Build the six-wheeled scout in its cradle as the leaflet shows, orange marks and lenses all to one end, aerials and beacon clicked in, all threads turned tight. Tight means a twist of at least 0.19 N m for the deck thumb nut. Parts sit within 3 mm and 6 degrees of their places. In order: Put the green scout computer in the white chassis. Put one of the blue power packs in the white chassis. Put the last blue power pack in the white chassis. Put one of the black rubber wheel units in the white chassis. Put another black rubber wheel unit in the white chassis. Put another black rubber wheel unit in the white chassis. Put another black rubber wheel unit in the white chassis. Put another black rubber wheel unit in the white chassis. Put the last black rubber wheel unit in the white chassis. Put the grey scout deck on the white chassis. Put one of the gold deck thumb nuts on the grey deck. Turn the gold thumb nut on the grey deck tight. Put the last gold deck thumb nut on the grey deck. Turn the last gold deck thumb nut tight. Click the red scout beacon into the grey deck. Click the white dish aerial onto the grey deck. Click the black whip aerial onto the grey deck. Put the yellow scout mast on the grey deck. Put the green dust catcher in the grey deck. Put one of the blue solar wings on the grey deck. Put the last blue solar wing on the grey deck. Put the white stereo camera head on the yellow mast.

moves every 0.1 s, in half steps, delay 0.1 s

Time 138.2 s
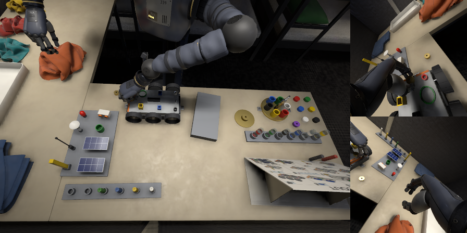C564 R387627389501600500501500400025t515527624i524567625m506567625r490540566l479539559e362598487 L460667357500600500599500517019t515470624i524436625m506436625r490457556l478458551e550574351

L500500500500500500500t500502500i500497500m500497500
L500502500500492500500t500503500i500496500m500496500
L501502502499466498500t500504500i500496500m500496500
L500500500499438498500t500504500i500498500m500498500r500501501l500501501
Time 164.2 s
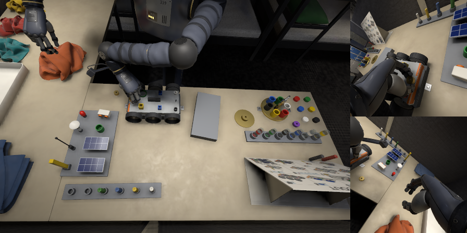C564 R386627389501600500501500400025t515527624i524567625m506567625r490540566l479539559e362598487 L460668357500600500427500568024t515473624i524434625m506434625r490460566l479461559e514596353

Lt501493498i499504499l501500497
Lt501490498i499504499m500504499r500500497
L500498500500508500500r500500497l501499497e498490501
L500498500500542500500i500504499r500500497e515478496
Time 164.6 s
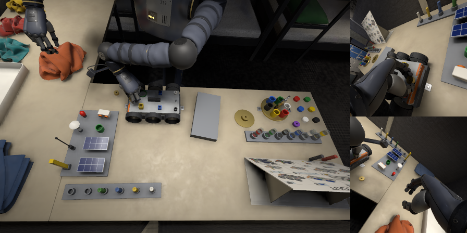C564 R386627389501600500501500400025t515527624i524567625m506567625r490540566l479539559e362598487 L460668357501600500429500570020t515470624i523435625m506436624r490460562l479461556e513595353

L502500499500578500500i500505499m500504499r500500497l500500498
L502500499500594500500r500500497l500500498e550466486
L502500499501596502500l500500498
L500500500501596502500e568472486
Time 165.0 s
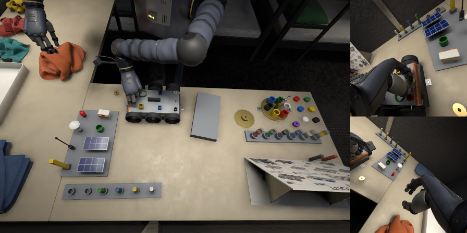C564 R387626389501600500501500400025t515527624i524567625m506567625r490540566l479539559e362598487 L460668357500600500486500599020t516470624i524435625m506436625r490460559l479460553e523589350

L500500500500598500500r500499498l500499498
L500500500500598500500e582482491
L500500500500598500500
L498500501501598502500t499491498r499499499l500499499e581484499
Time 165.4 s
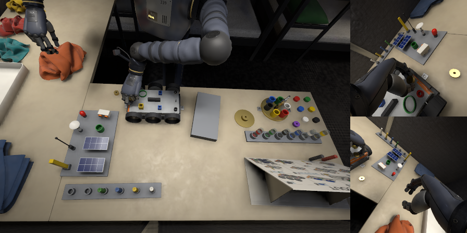C564 R387627389501600500501500400025t515527624i524567625m506567625r490540566l479539559e362598487 L460668357501600500556500583019t516470624i524436625m506436625r491459557l479459551e541585348

L498500501501596502500
L500500503503590500500
L500502503502584499500r500498499e511450514
L500500503501560502500
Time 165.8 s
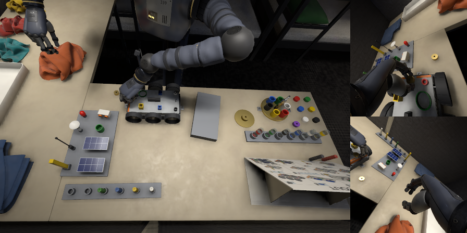C564 R387626389501600500501500400025t515527624i524567625m506567625r490540566l479539559e362598487 L460668357501600500596499529019t515470624i524436625m506436625r490458556l478458551e550577350

L498498501500528503500
hold
hold
hold
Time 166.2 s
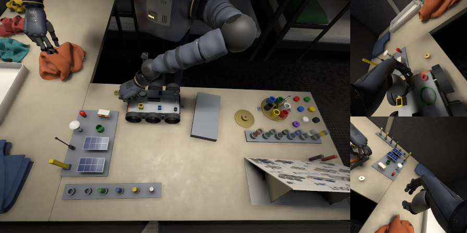C564 R387627389501600500501500400025t515527624i524567625m506567625r490540566l479539559e362598487 L460668357500600500599500517019t515470624i524436625m506436625r490457556l478458551e549574351

Lt500496499i500502500m500502500
L498500501500502500500t500501500i500499500m500499500e506508498
Lt500502500i500498500m500498500e512514496
L501500502500494500500t500502500i500497500m500497500e515526493
L501502502502462499500t500503500i500496500m500496500e522556485
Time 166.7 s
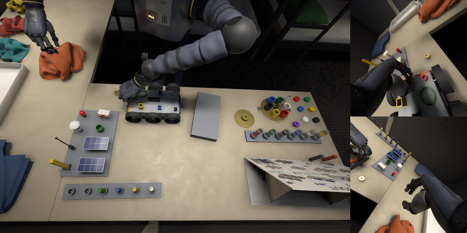C564 R387627389501600500501500400025t515527624i524567625m506567625r490540566l479539559e362598487 L460668357500600500599500517023t515472624i524435625m506435625r490457556l478458551e551577350

L500500500502432499500t500503500
L499498498498414501500t500503500i500498500m500497500r500501502l500501501
L499498498497406500500r500503503l501503503
L498500501499402498500i500499500r500503503l501502505e425518496
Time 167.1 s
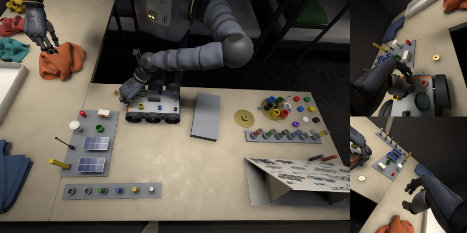C564 R387626389501600500501500400025t515527624i524567625m506567625r490540566l479539559e362598487 L460668357500600501577499564030t515475624i524431625m506431625r490458557l478459551e548589347

L498500501499402498500t500501500r500501505
L498500501499402498500r500500504e410516506
L500500500499402498500i500499500r500501503l500500502e406506514
L500502500499402498500r500500502e410508519
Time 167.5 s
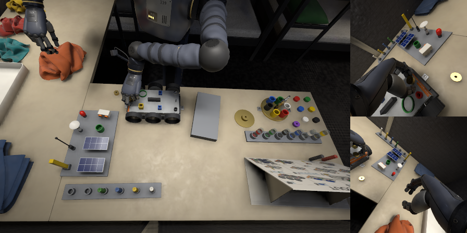C564 R386626389501600500501500400025t515527624i524567625m506567625r490540566l479539559e362598487 L460668357500600501514499599031t515476624i524430625m506430625r490460562l479461556e530592348

L500500500499402498500t500499500i500501500m500501500r500500504l500500504
L500500503499402498500t500495500i500504500m500505500e437528517
L501502502502404499500e444512519
L500500500500434500500t500496500i500504500m500505500e461494516
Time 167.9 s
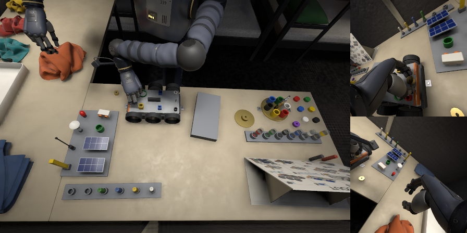C564 R386627389501600500501500400025t515527624i524567625m506567625r490540566l479539559e362598487 L460668357500600500444500583027t515474624i524432625m506433625r490460566l479461560e515596352

L500498500499472498500t500499500i499500500m500501500
Lt501494499i499502500m500502499r500499498l500500498
Lm500503499r500500497l501500497
Lt501495499m500502499r500500497
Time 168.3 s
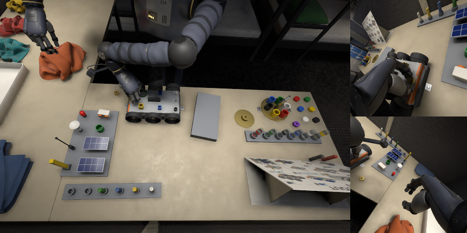C564 R387627389501600500501500400025t515527624i524567625m506567625r490540566l479539559e362598487 L460668357501600500427501568022t515471624i523434625m506435625r490460565l478461559e513595353

L502500499500502500500t500495499i500502500m500502500r500500497l501500497
L502500499500530500500t500494498i500503499m500503499r500500497
L502500499501568502500t500493498r500500497l500500498
L502500499501590502500i500503499r500500497l500500498e544468488
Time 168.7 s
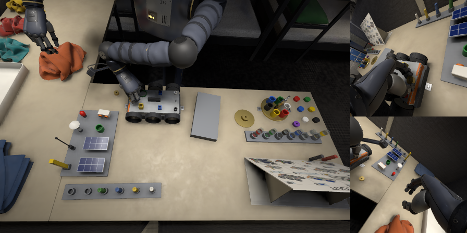C564 R386627389501600500501500400025t515527624i524567625m506567625r490540566l479539559e362598487 L460668357501600500439500580020t515470624i524435625m506436625r490460561l479461556e516593352

L502500499500598500500i500504499m500503499l500499498
L500500500500598500500t499493498r500499498l500499498e566468486
L500500500500598500500t498491498m500504499r500499498l500499498
L500500500500598500500t497493499m500503500e581480489
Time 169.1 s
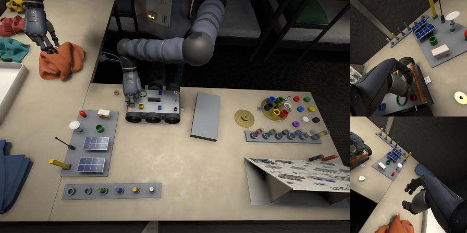C564 R387627389501600500501500400025t515527624i524567625m506567625r490540566l479539559e362598487 L460668357501600500499500600019t517470624i524436625m506437625r491460559l479460553e526588350

L500500500501596502500r499499498l500499499
L500500500501596502500l500499499e587486497
L500500500501598502500t497492498m500503499r499499499
L498500501502594499500t496491497i499504499r500498499e552474507
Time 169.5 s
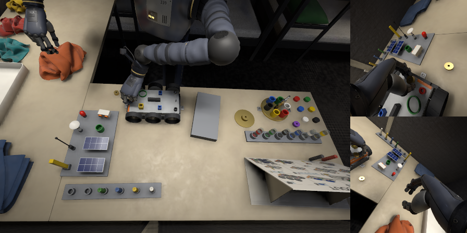C564 R387627389501600500501500400025t515527624i524567625m506567625r490540566l479539559e362598487 L460668357501600500572500569019t518470625i524435625m506437625r490458557l478459552e548583348

L498502504502588499500t495490497i499505499e520456512
L498500504501570502500t497493498
L497498503500538503500t496492498
Lt495491497i499506498m501504498
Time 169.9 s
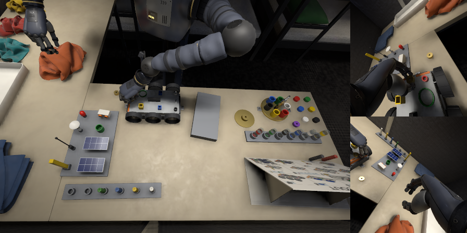C564 R387627389501600500501500400025t515527624i524567625m506567625r490540566l479539559e362598487 L460668357501600500598499519019t518470624i524435625m505437625r490457556l478458551e550575351

hold
Lt494490497
Lt496494498i500503499m500502499
L500498503501502502500t499499500i500501500m500501500
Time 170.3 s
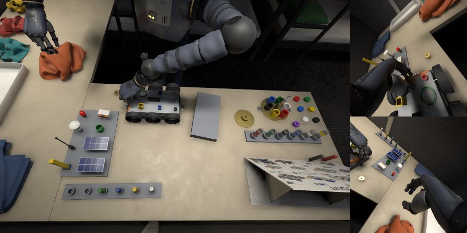C564 R387627389501600500501500400025t515527624i524567625m506567625r490540566l479539559e362598487 L460668357501600500598500517019t518470624i523435625m506438625r490457556l478458551e550575351

Lt500501500i500499500m500499500e504504499
Lt500502500i500497500m500497500e507512497
L500500503500488497500t500503500i500496500m500496500e517536489
L500502503500454497500t499504500i500495500m500494500r500501501l500501501e523580481
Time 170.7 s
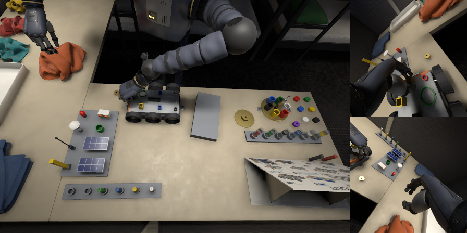C564 R387626389501600500501500400025t515527624i524567625m506567625r490540566l479539559e362598487 L460668357500600500598500518023t518472624i524433625m506435625r490457556l478458551e552579349

L502502499500424500500t498504500i500498500r500500503l500502504
L502498496498406501500i500499500r500502506l500501503
L499498496497398500500m500499500r500501503l501501505
L501498494497394500500t499501500r500503504l501501504
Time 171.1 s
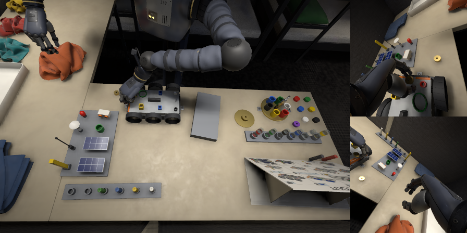C564 R387626389501600500501500400025t515527624i524567625m506567625r490540566l479539559e362598487 L460668358501600501573499569032t516476624i524430625m506429625r490458560l478460554e547592347

L500500500498396501500t499496500i500502500m500503500r500501505l501501505e406520504
L500502500499396498500t499495500i500504500m501505500
L500500500500402497500t499495500e413522513
L500500503500436497500t500496500i500504500m500504500
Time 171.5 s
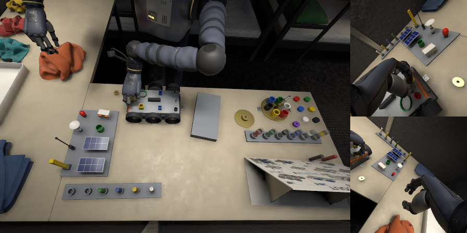C564 R387627389501600500501500400025t515527624i524567625m506567625r490540566l479539559e362598487 L460668357499600500503500600025t515473624i524433625m506433625r490460565l479461560e529597348

L500500503499476498500t500498499i499500500m500501499
Lt501492497i499503499m499504498r500500499l500500498
Lt501484495i499506498m499508497r500500497
Lt502481494i499509498m499510497l501500497
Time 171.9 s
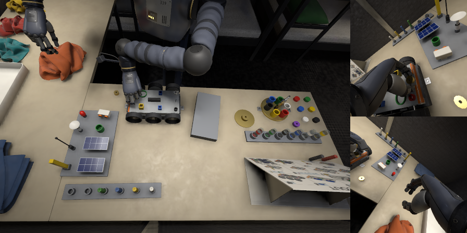C564 R387627389501600500501500400025t515527624i524567625m506567625r490540566l479539559e362598487 L460668357500600500483500599021t515470623i523434625m506434625r490460565l479461559e526598349

L500500500500502500500i499509498r500500497l501499497
L502500499500526500500r500500497
L503500500500554500500i499509497m500510496l501500498
L503500500500566500500t501482494r500500497l500500498e552480492
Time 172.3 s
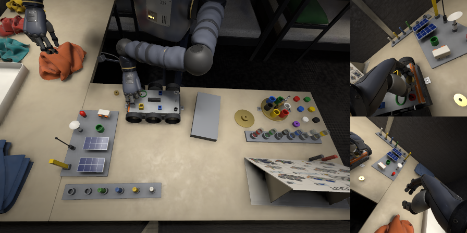C564 R386627389501600500501500400025t515527624i524567625m506567625r490540566l479539559e362598487 L460668357500600500491500600018t516468623i523435625m505435625r490460562l479460556e527597348

L500500500500566500500t499483494l500500498
L498500501500544500500t496483494m501507497r500499497l500500498
Lt494483494m501506498l500499498
hold
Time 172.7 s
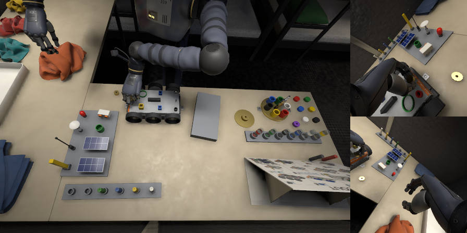C564 R387626389501600500501500400025t515527624i524567625m506567625r490540566l479539559e362598487 L461668357500600500534500594017t521467623i523434625m505438624r490459558l479460553e538594347

Lt492484494i499510497r499499498l500499498
L496498501500504500500
L496500501501526502500t491484494r500499499l500499499
L497500500501554502500e548488500
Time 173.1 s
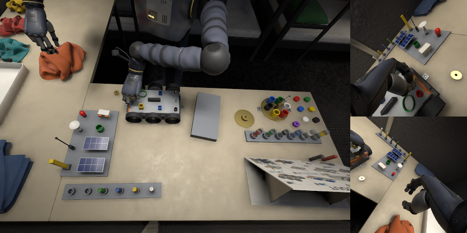C564 R387627389501600500501500400025t515527624i524567625m506567625r490540566l479539559e362598487 L460668357501600500538500593017t520468623i523435625m505437624r490458556l478459551e540594347

L498498501500568500500t490483494r500498500
L498498501500568500500
L497500503501544502500
L500500500500516500500t489484494i499507498m501508497
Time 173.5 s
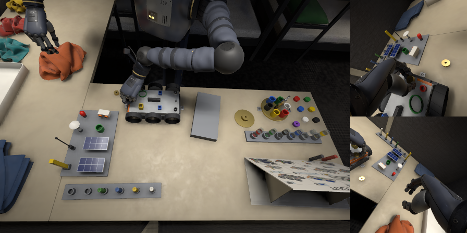C564 R387626389501600500501500400025t515527624i524567625m506567625r490540566l479539559e362598487 L460668357500600500575500566017t520468624i523436624m506436625r490457556l478458551e550592347

hold
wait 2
L502500499
L503500497
L503502497
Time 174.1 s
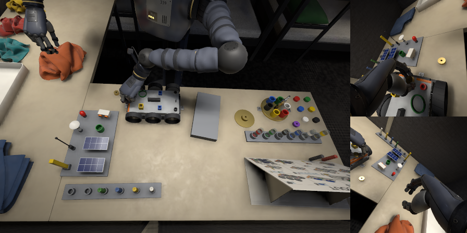C564 R386627389501600500501500400025t515527624i524567625m506567625r490540566l479539559e362598487 L460668357500600500576500565017t519468624i523436624m506436625r490457556l478458551e551592347

hold
hold
L502500499t498490497i500504499m500505498
L502498499t504499500i500501500m500501500
Lt504501500i500499500m500499500
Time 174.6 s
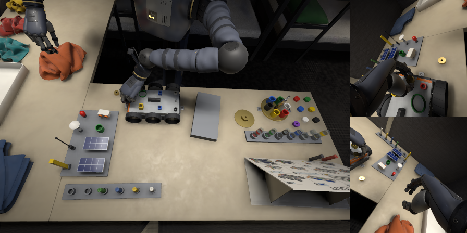C564 R387627389501600500501500400025t515527624i524567625m506567625r490540566l479539559e362598487 L460668357500600500576500564018t514469624i524436625m506435625r490457556l478458551e551592347

L500496500t503502500i499498500m500497500
L500482500t501503500i499497500m500496500
L497466503t500503500i500497500m500496500e503472503
L486464511500488500500t500504500i500498500m500497500e477472503
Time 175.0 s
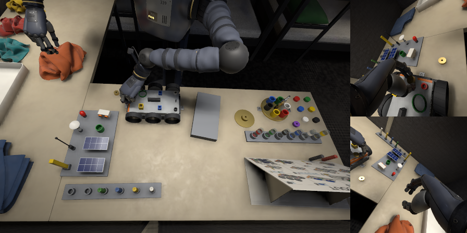C564 R387627389501600500501500400025t515527624i524567625m506567625r490540566l479539559e362598487 L460665357500600500577500564025t518472624i523433625m506432625r490457556l478458551e552589347

L472474523500472500500t499505500i500498500m500497500r500500503l500500503e444486501
L457494532500460500500t498504500i500498500r500502506l500501503e416498501
L448512537500452500500t498503500i500498500r500504505l501502506e388512508
L446524538500450500500r500502505l500501503e383524514
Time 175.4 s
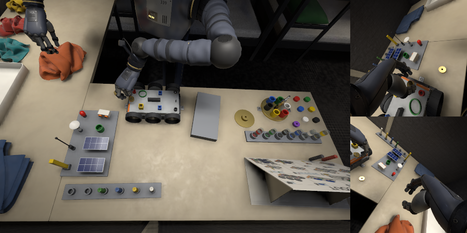C564 R387627389501600500501500400025t515527624i524567625m506567625r490540566l479539559e362598487 L453662362500600500560500580033t516477624i524430625m506429625r490458560l478459554e534588348

L447532540500450500500i500499501r500500502l500500503e387530522
L450534540500452500500r500500502l500500502
L455534536500454500500r500500502
L463534530500462500500r500500502
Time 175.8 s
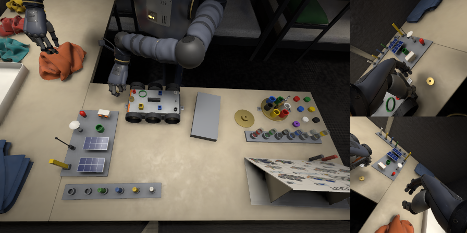C564 R387627389501600500501500400025t515527624i524567625m506567625r490540566l479539559e362598487 L442668371500600500527500596034t516478624i524429626m506428625r490459564l478460558e511596354

L470530524500472500500r500500502l501500501e444544527
L481524515500480500500e468544518
L491518508500488500500l500501501e485538510
L497512503l500501501
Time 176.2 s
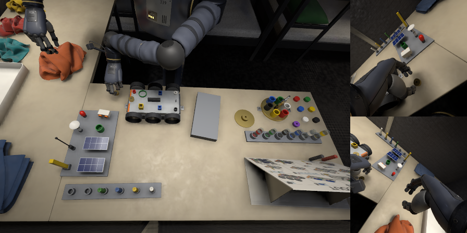C564 R386626389501600500501500400025t515527624i524567625m506567625r490540566l479539559e362598487 L436674375501600500507499600034t515478624i524429626m506428625r490460566l479460559e503605358

hold
hold
hold
hold
hold
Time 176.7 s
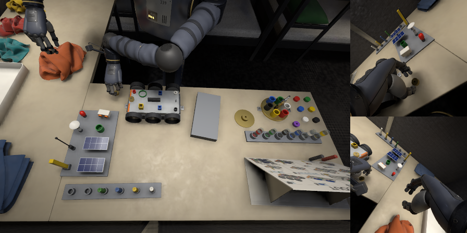C564 R387627389501600500501500400025t515527624i524567625m506567625r490540566l479539559e362598487 L436675375501600500506500600034t515478624i524429626m506428625r490460566l479461560e503606359

hold
L500520500e501528502
L500540500t500497501i500506500m500504500e503548503
L500540500t500496501m500505500e505550503
L502526499498500501500i500506500m500505500e507538502
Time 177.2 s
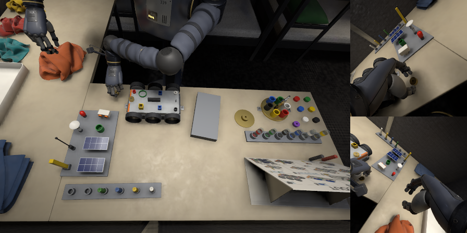C564 R387627389501600500501500400025t515527624i524567625m506567625r490540566l479539559e362598487 L436681375501600500506500600031t516477624i524431626m506430625r490460566l479461560e504614359

L500512500t499495500m500505500e506520501
Lt500495499i500504499m500502499r500500499l500500499e498502501
Lt500497500i500501500m500502500r500501500l501500500
Lt500495498i500504499m500501499
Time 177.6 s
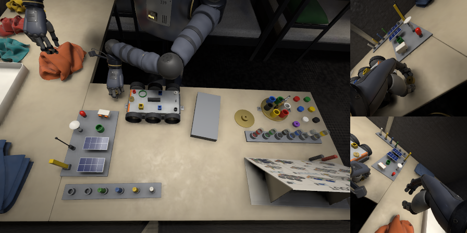C564 R387627389501600500501500400025t515527624i524567625m506567625r490540566l479539559e362598487 L436683375500600500506500600022t515472625i524436626m506435625r490460566l479461559e504616359

Lt501492498i499505499m500503499r500500497l500500498
Lr500500497l500500497
Li499506498m500503499r500500497l501500497
Lr500500497l501499497
